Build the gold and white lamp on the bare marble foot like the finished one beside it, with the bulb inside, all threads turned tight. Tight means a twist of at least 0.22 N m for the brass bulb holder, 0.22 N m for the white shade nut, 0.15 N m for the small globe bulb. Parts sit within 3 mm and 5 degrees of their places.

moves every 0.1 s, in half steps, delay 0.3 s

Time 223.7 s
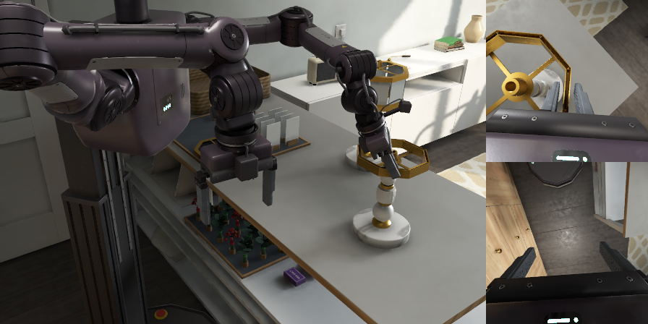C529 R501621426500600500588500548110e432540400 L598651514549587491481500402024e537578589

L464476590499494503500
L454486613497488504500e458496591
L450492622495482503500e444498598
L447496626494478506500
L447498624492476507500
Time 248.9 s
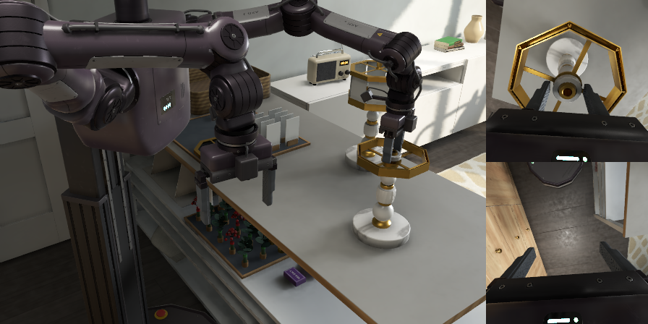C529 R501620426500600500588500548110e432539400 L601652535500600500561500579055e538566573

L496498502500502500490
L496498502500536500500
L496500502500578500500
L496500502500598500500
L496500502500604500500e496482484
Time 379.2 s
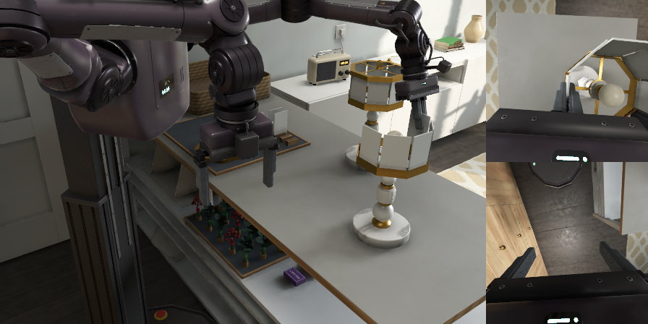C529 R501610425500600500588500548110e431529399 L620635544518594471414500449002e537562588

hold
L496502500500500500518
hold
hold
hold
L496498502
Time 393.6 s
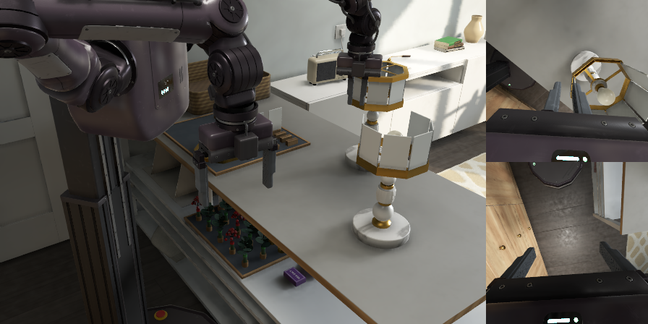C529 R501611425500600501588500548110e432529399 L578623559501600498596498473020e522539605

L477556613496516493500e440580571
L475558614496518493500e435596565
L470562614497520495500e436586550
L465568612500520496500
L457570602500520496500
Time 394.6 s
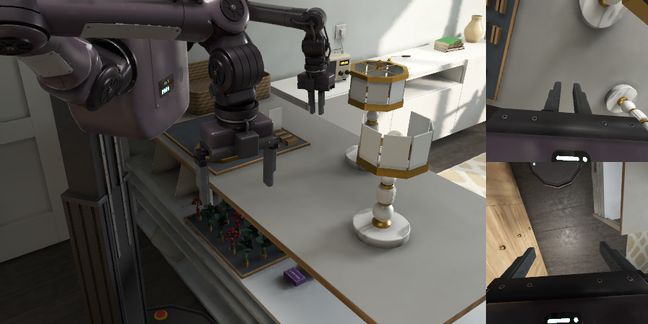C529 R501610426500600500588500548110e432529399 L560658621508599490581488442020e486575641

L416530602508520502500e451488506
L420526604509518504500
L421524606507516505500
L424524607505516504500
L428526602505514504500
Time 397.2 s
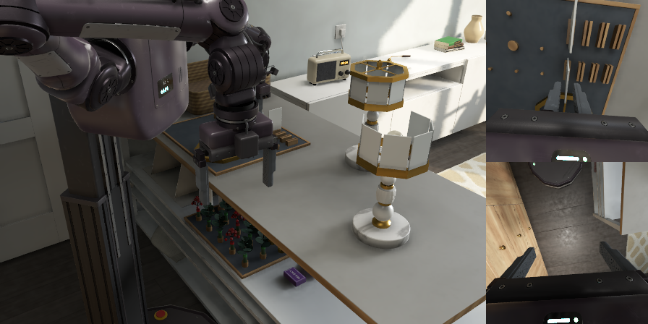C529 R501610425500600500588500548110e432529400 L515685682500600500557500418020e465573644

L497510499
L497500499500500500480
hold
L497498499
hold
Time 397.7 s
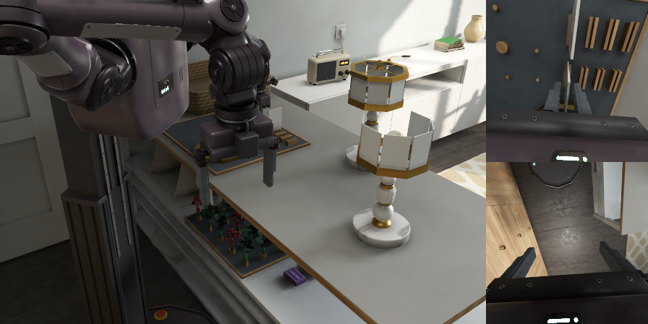C529 R501610425500600500588500548110e432529399 L515694682500600500557500418020e471575644

hold
hold
L496494497
L496480497
L499462498
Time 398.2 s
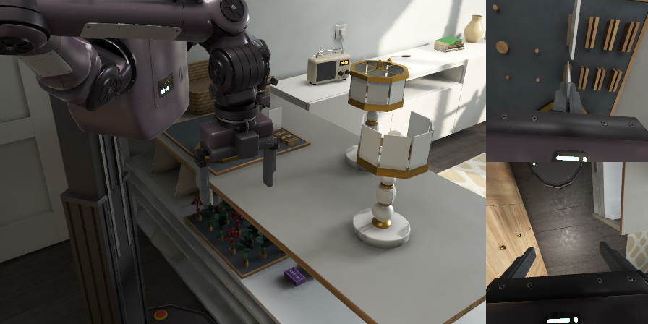C529 R501610425500600500588500548110e432529400 L515694682500600500557500418002e472575643

L506450490
L517444477
L543444454499502498500
L568448432499506498500e504500500
L582450417498510496500
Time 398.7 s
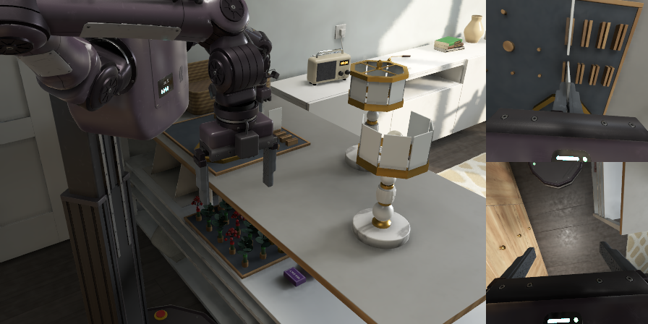C529 R501610426500600500588500548110e432529399 L516686681500600500557500418002e467573644

L589450411495514496500
L590450410494518494500
L590450410496520493500
L590448410496522493500
L590448410496522493500
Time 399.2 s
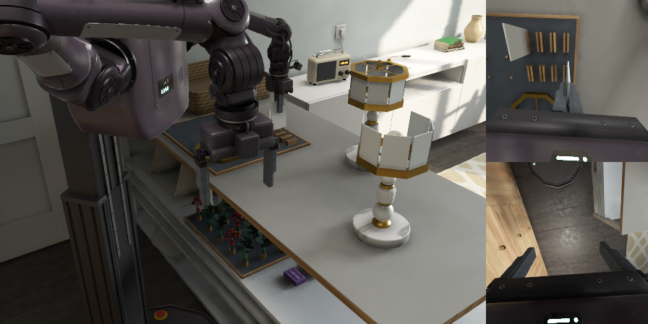C529 R501610425500600500588500548110e432529400 L537672660503600498549497413002e469572644

L588446410498524492500
L585446409499524494500
L578446404501524497500
L570448399504526498500
Re503498501 L565452392504526498500e583488460
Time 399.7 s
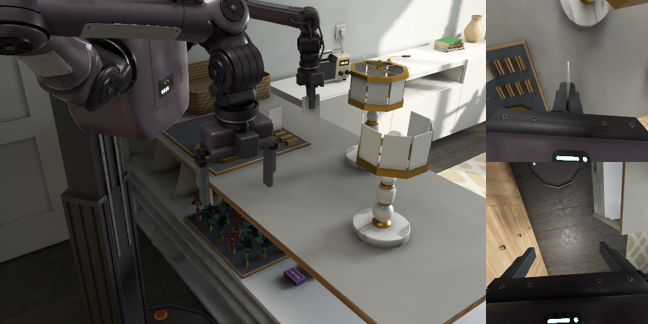C529 R501610425500600500588500548110e432529399 L563657636509599494528492404002e483572642

L558454389503526501500
L557454387504524503500e589468438
L552458386506524506500e592458426
L552456386507524505500e587448412
L549460385507522505500e580450400
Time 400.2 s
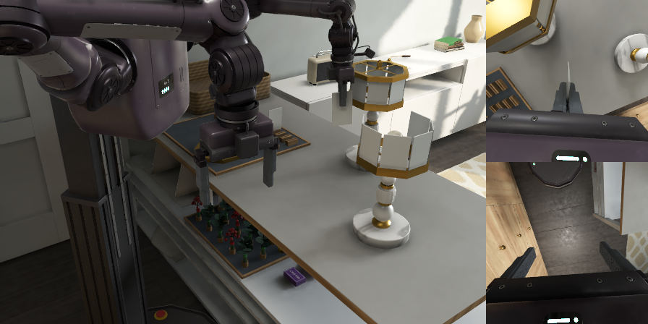C529 R501610425500600500588500548110e432529399 L582644607507600494504494400002e505569632

L546462391505518504500e569450392
L542468400502516504500e557450387
L536474415503512501500e542458393
L530478425503510501500e533478401
L525484437500508500500e528494412
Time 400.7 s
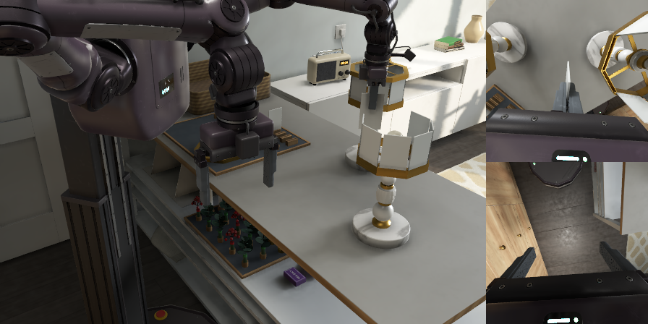C529 R501610425500600500588500548110e432529399 L597634576501600499484499401002e527556608

L521490450500506500500e520498423
L513498466500504500500e513502441
L507502476e509506459
L501502488e506504474
hold
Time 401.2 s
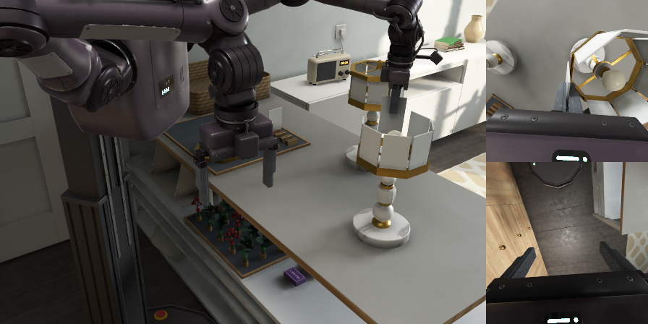C529 R501610425500600500588500548110e431529399 L605630558500600500476500403002e535549584

hold
hold
L496500502
hold
L496500505
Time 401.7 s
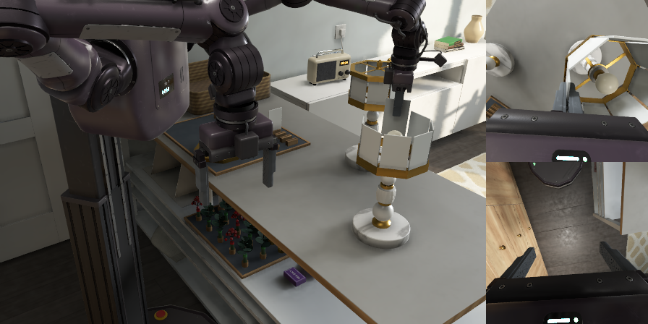C529 R501610425500600500588500548110e431529399 L606630555500600500476500403002e536549580

L495500507
hold
hold
hold
hold
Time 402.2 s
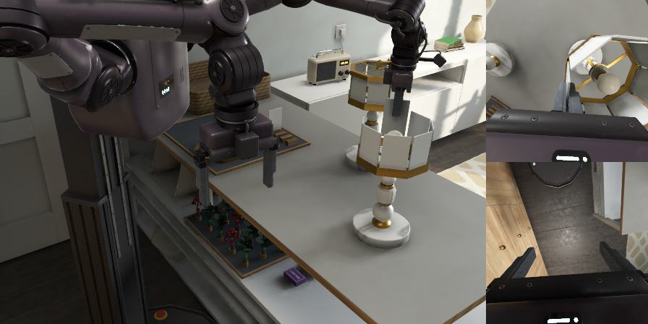C529 R501610425500600500588500548110e431529399 L606630556500600500476500403002e536549580

L497502499
L497506499
L496510500
L496510500
L496510502
L496508502
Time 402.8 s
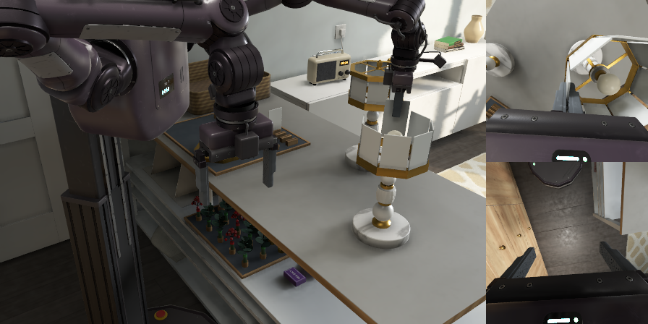C529 R501610425500600500588500548110e431529399 L606631556500600500476500403002e536550580

L496510500
L496510500
L496510500
L496508500
L496508502
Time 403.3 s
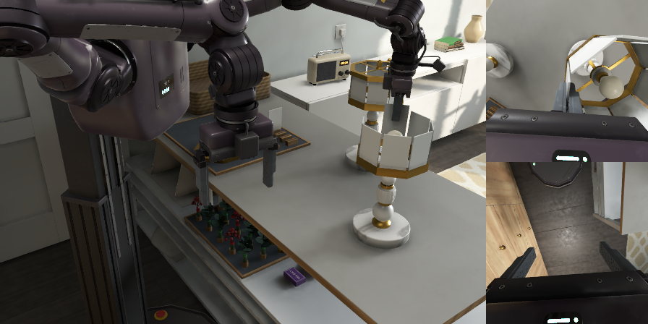C529 R501610425500600500588500548110e431529399 L606634556500600500476500403002e536551581

L496508502
hold
L496502500
hold
hold
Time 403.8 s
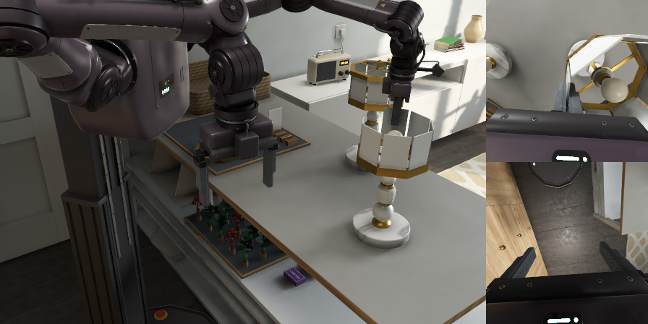C529 R501610425500600500588500548110e431529399 L606637556500600500476500403002e536553581

L496500500500500500518
hold
hold
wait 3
L496492502
L496476502
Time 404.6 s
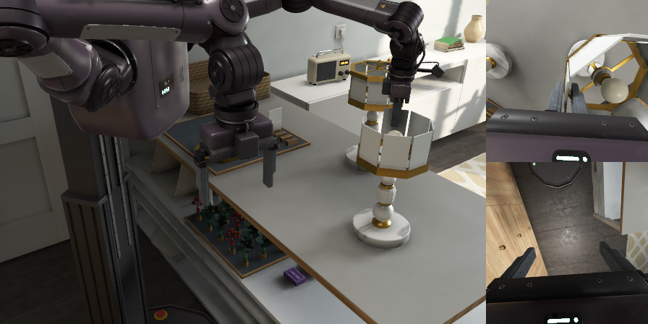C529 R501610425500600500588500548110e431529399 L606638555500600500476500403019e537553581

L496454502
L496432502
L494428510
L488448532
L478474564498498501500
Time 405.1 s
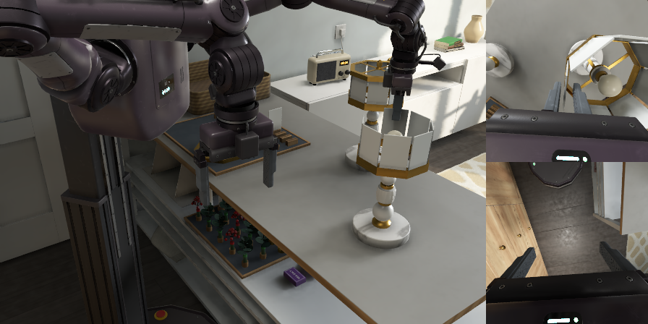C529 R501610425500600500588500548110e431529399 L606631556500600500476500403020e536550581

L470492600496494497500
L464502624495490496500
L461510630494484494500
L459518627494480494500
L459528622492480493500
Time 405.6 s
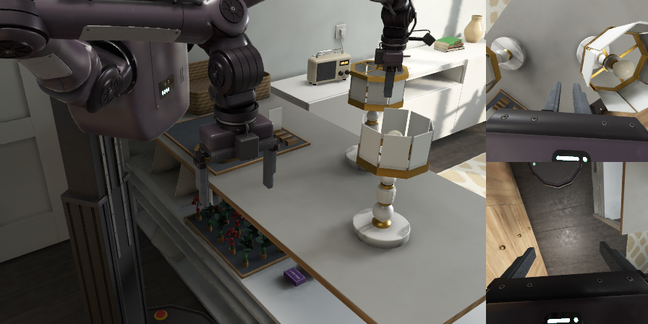C529 R501611425500600501588500548110e431529399 L602621572502600499479499402020e531544593

L459538618492478493500e440536582
L459548613493476495500
L456556608493474495500
L452564605494472497500
L449566603496472500500e450564543
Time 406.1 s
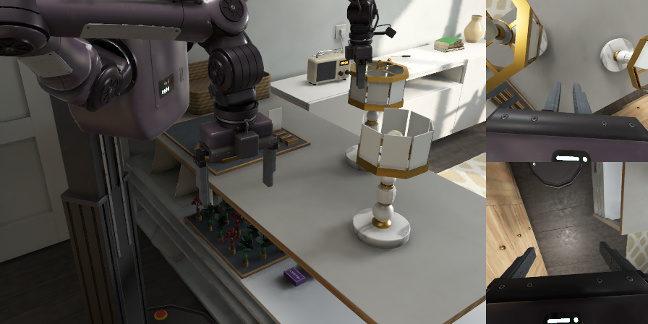C529 R501610425500600500588500548110e432529399 L591629607509599492498492400020e514552622

L445566600496472502500
L439566601497472504500
L437562598500474504500
L431560599504476507500
L426556599505476509500
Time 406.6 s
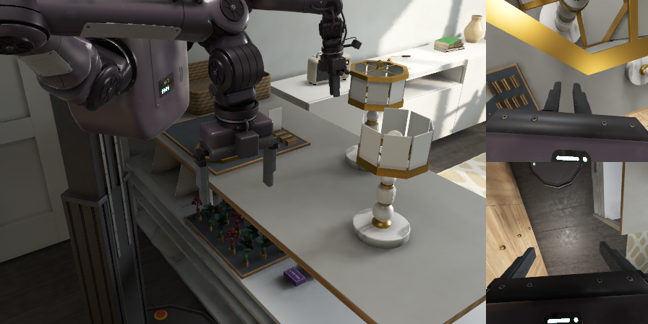C529 R501610426500600500588500548110e432529399 L577648636512599489524487404020e498568636

L424550600505476509500
L423546601507478508500
L420544600507482510500
L419544598507484508500
L422540592506488506500
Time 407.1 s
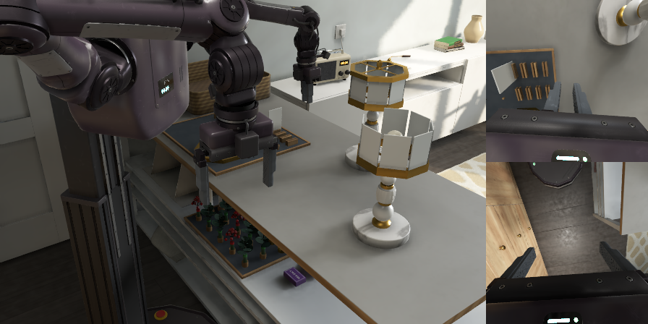C529 R501610425500600500588500548110e432529399 L557664665506600494547492412020e489574640

L428538582505494504500
L443534567
L460526544
L477518521
L488508507
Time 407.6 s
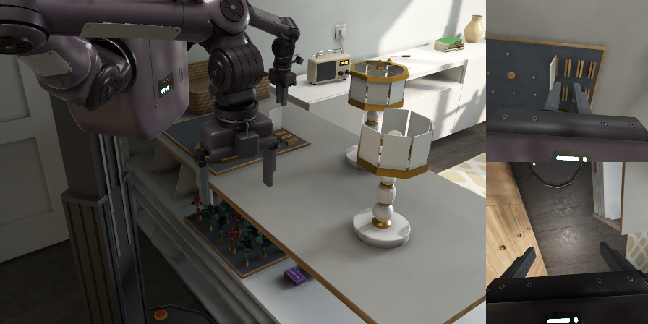C529 R501610426500600500588500548110e432529399 L537677690500600499557499418020e490574639

hold
hold
hold
hold
hold
L500494496
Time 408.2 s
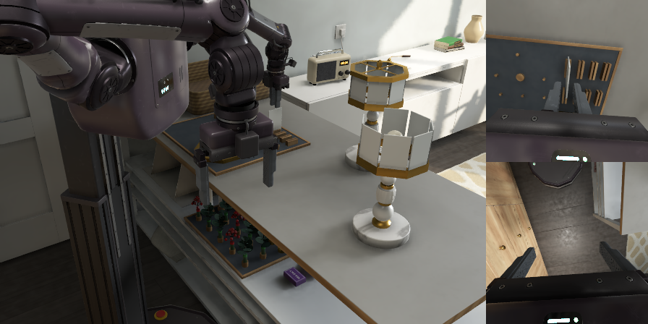C529 R501610425500600500588500548110e432529399 L533680695500600500557500418020e492575639

hold
hold
hold
L496514497
L497534499
L499548498
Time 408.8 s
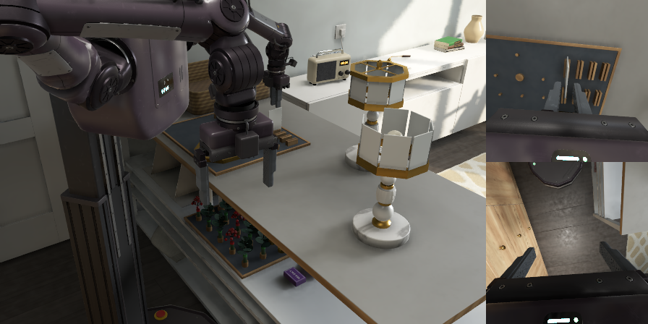C529 R501610425500600500588500548110e432529399 L533680695500600500557500418020e492575639

L496554497
L496544497e517530489
L496528497e508526493
L497512499e505518497
L497500499500500500480
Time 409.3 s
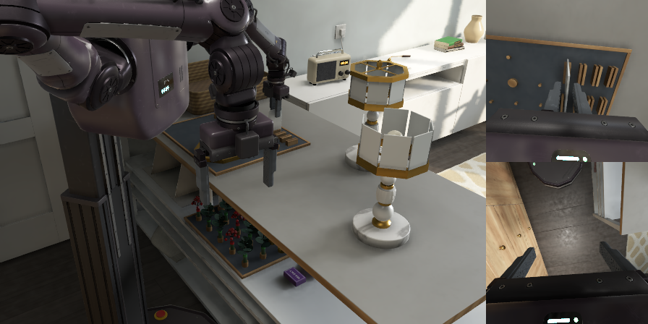C529 R501610425500600500588500548110e432529399 L533691694500600500556500417020e497578636

hold
hold
hold
hold
hold
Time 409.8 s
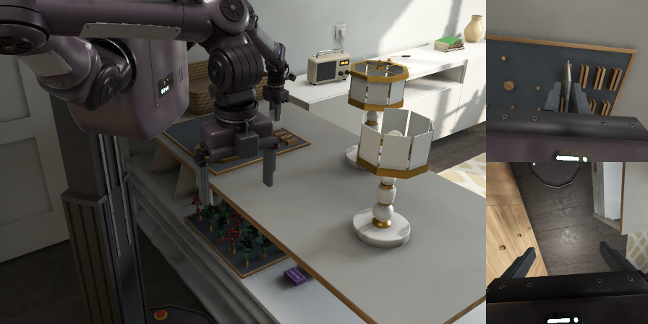C529 R501610425500600500588500548110e432529399 L533694695500600499557500418016e498582636

hold
L497482499502500499500
L499464498
L504450491
L511442478
L529442448497500499500
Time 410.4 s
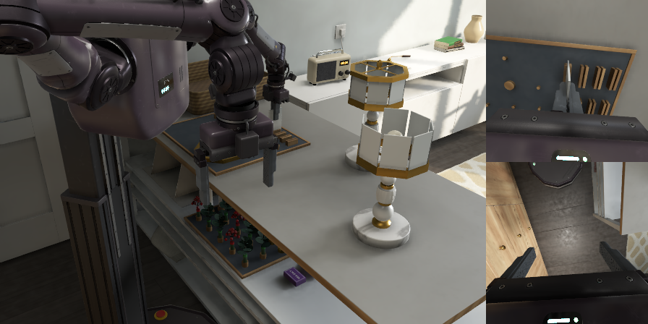C529 R501610426500600500588500548110e432529399 L533693695500600500556500417002e497580636

L544444422496500497500
L560444404495502496500
Re503498501 L565444397494502494500e480486506
L567446393493500492500
L566448391493500492500
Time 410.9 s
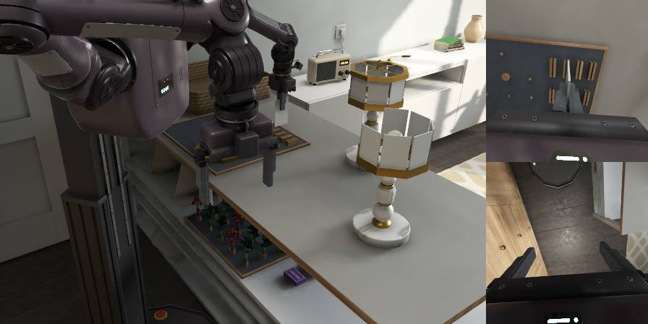C529 R501610425500600500588500548110e432529399 L540679684502600499556499417002e488574640

L571446391493502490500
L566448391493502490500
L563448389493502492500
L557448387497502495500
L548450386498502496500
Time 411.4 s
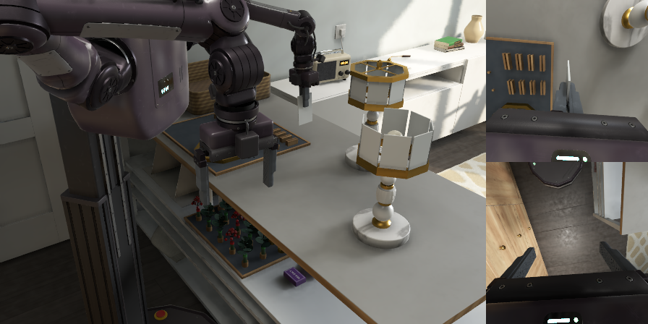C529 R501610425500600500588500548110e432529399 L559664656509599494555490417002e485572641

L540452381
L533452380501502502500
Re503498501 L530454379503502505500e569490467
L525456378504502507500e575484457
L525456378507502508500e580466446
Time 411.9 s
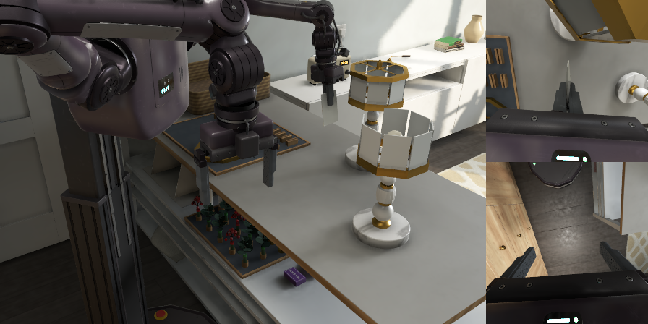C529 R501610425500600500588500548110e432529399 L575651624513599491553485416002e493571638

L521460379507502510500e584446432
L521458382507502508500e580436421
L517462389507500508500e569446417
L515466397504500507500e562450412
L514474408503502505500e545452419
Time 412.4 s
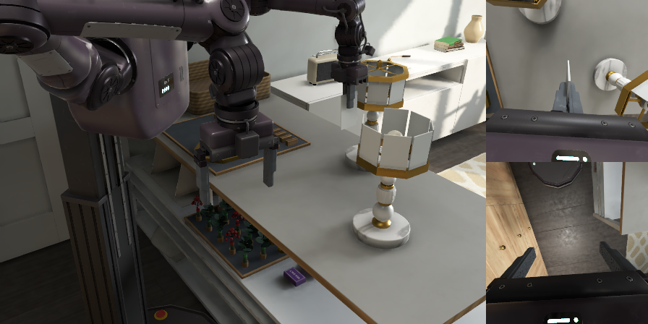C529 R501610425500600500588500548110e432528400 L583639590506600496552493415002e513564626

L512478421e534456425
L510482433e526464434
L507488446498500501500e521474441
L504496461
L504500473500500500500
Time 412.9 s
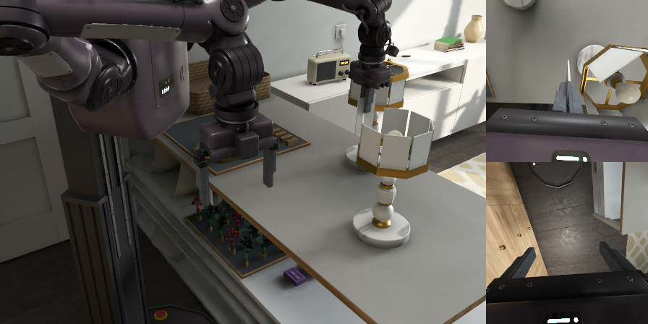C529 R501610425500600500588500548110e432529399 L588631563500600500552500414002e527549604

L500502487
hold
hold
hold
hold
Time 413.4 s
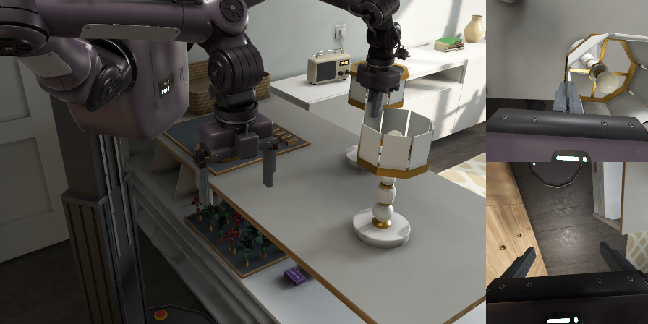C529 R501610425500600500588500548110e431529399 L590630553500600500552500414002e530546595

hold
L498500501
L497500504
hold
hold
hold
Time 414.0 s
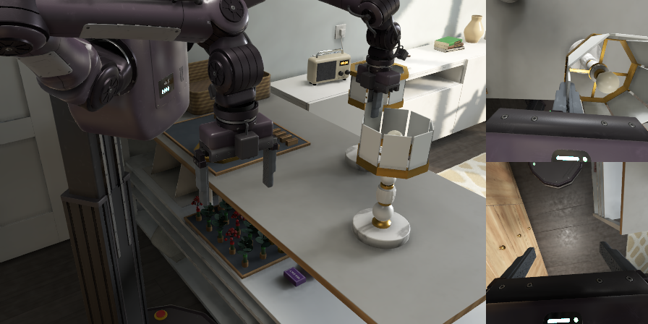C529 R501610425500600500588500548110e431529399 L590630553500600500552500414002e530546595

L498500501
L498504501
L498508501
L498510501
L496510502
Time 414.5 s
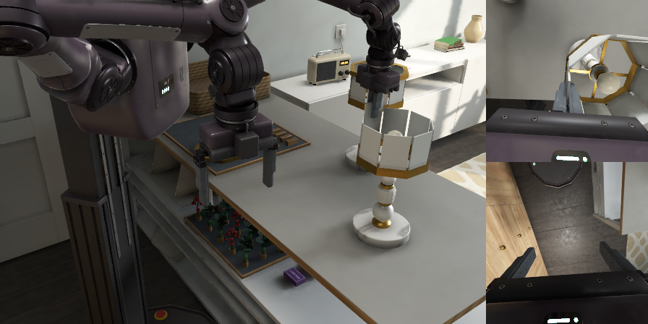C529 R501610425500600500588500548110e432529399 L590631553500600500552500414002e530546596

L496508502
L497508499
L498510501
L498510501
L496510502
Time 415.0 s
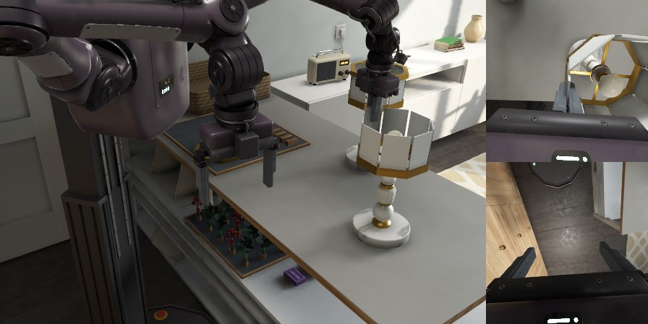C529 R501610425500600500588500548110e432529399 L590633553500600500552500414002e531547596

L496508502
L498508501
L498506501
hold
hold
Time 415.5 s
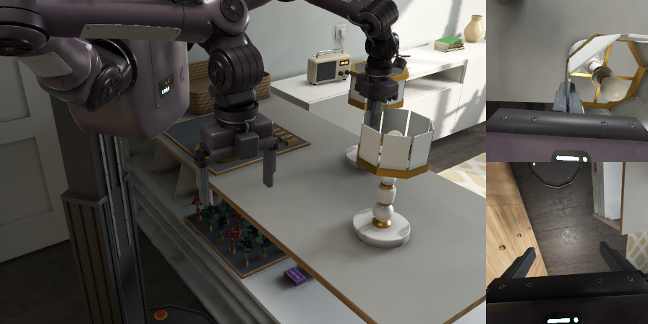C529 R501610425500600500588500548110e432529399 L590637553500600500552500414002e531549596

L498500501500500500518
hold
hold
hold
L496496500
L496482500
